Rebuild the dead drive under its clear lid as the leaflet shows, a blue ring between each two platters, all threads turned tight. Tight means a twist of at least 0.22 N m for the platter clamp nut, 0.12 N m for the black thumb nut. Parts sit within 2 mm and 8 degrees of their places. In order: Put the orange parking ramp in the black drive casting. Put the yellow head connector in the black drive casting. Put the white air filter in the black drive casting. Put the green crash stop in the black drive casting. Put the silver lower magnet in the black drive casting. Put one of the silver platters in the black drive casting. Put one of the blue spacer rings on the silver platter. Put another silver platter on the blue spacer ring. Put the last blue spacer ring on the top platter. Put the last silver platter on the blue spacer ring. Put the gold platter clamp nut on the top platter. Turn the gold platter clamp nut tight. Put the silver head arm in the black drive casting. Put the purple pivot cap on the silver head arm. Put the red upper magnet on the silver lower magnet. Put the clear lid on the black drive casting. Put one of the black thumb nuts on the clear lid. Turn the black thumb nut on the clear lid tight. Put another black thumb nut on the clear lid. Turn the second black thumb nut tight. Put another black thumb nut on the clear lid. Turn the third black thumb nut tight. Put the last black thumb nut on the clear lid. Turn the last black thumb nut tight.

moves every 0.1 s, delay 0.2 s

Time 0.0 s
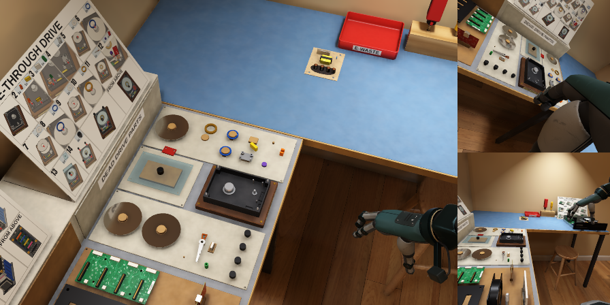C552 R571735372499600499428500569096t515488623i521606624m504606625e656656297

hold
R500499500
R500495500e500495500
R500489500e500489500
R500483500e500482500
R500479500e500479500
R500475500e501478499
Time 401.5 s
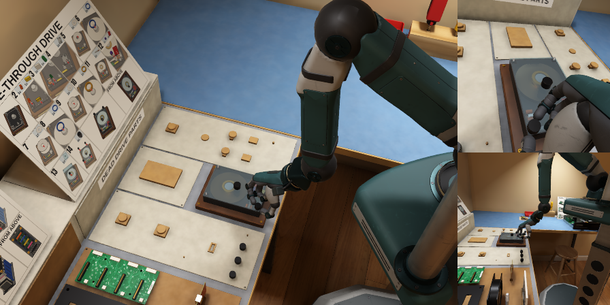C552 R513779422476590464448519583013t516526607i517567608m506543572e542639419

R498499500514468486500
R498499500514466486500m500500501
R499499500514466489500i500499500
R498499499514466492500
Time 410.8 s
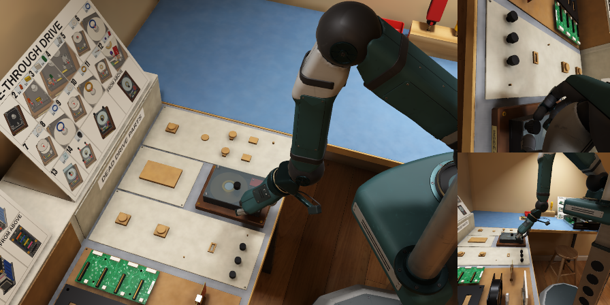C552 R513778425505590543406519471012t517528606i517565608m507544574e542636412

Rt500502500i500495500
Rt500499500i500495500
Rt500500499i500497499
Rt501509495i502491494m500500497
R501500500t502517491i503485490
R501500500499502500500t503518490i504483489m500500497
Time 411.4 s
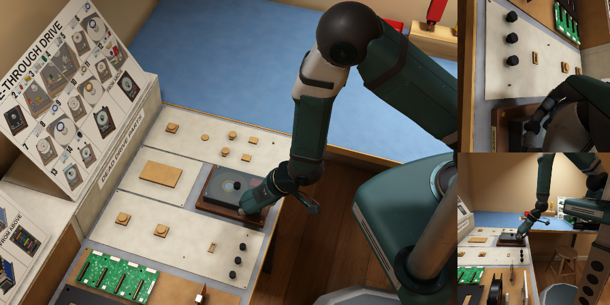C552 R513778425505590543406519471005t517532606i518559608m507544574e542636412

R501499500494510499500t502518491i503482489m500500497
R501499500488518497500t502519490i503482489m500500497
R501499501486522497500m500500497
R501499501488522498500m500500497
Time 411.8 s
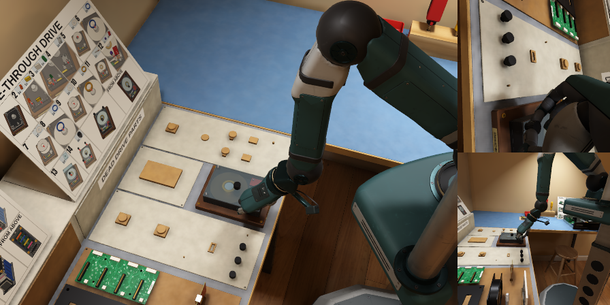C552 R513778424511593534404519481002t517534606i519558607m507544569e543635413

R501499501490518499500
R501500501493514500500t505519488m500500497
R501500501494512500500
R501499501494512500500i504483490m500500497
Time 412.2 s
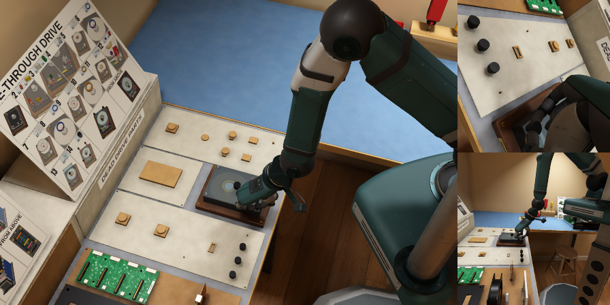C552 R514779424519597516402519504002t514533607i519558607m507544566e544634414

R501499502494512501500
R501499502495512501500
R501500502495512501500m500501499
R501500502495512501500
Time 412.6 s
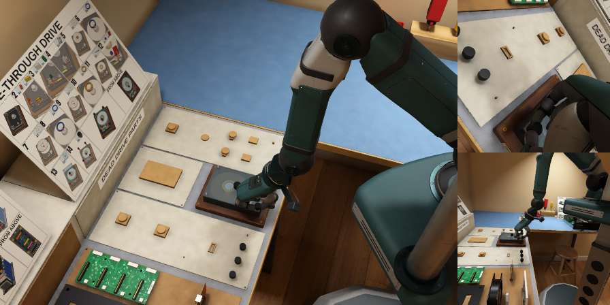C552 R514779423520598505404519518002t516534607i519558607m507544563e544634415

R502500502495512501500
R502500501495512501500
R501500500495512501500
R501500500495512502500
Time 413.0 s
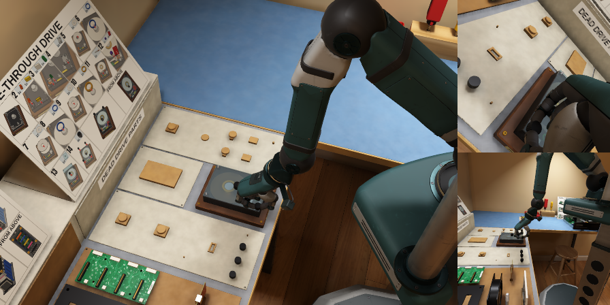C552 R514779423518598495407519533003t515534607i519557606m507545563e544634416

R502500501495511502500t506519487i503483491
R502500501495511502500
R502500501495512502500
R501500501495512503500
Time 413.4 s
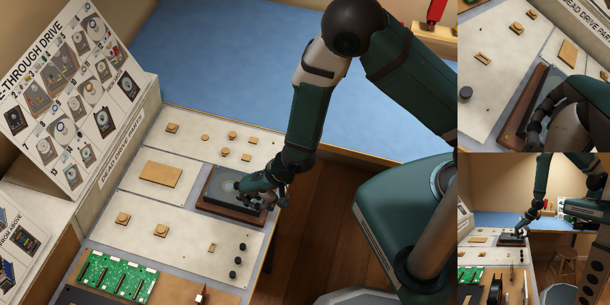C552 R514779423514598486413519546002t514534606i519557607m507545563e544635416

R501500500495512503500
R501500500495511503500
R501500501495511503500t509519487
R502500501495512503500
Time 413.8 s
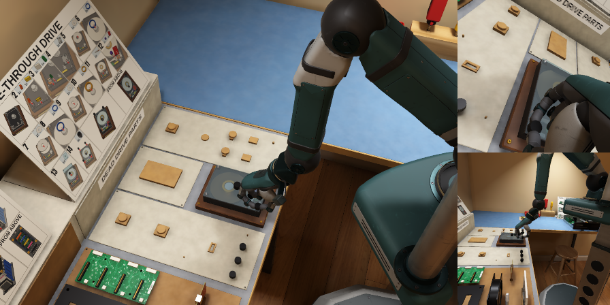C552 R514779423506597478421519558002t513535606i520558607m507545563e544635417

R502500501495512504500
R501500501495511504500
R501500501495511504500
R501500501495512504500
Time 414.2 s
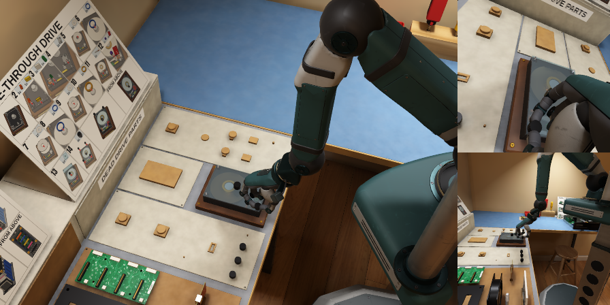C552 R513779422497596471430519569001t513535606i520558607m507545563e544636418

R502501501495512505500
R502501501495512506500
R502500501495512506500
R502500501495512506500
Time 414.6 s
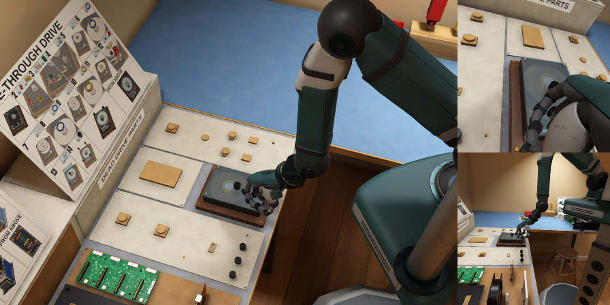C552 R513779422485593467440518578002t516535606i520558607m507545563e543637418

R502500501496508504500
hold
hold
Rt505515491i501486492
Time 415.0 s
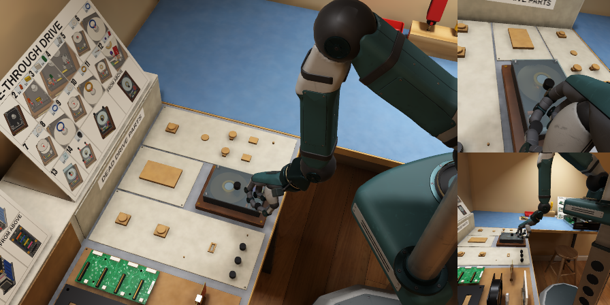C552 R513779422476590465447518583002t517535606i520557608m507545563e542639419

Rt502505498i500495498
Rt500499500i500501500
Rt500497500i499503500
Rt500496499i500504499
Rt500492500i499509499m500499505
Rt500492500i498509499m500499506
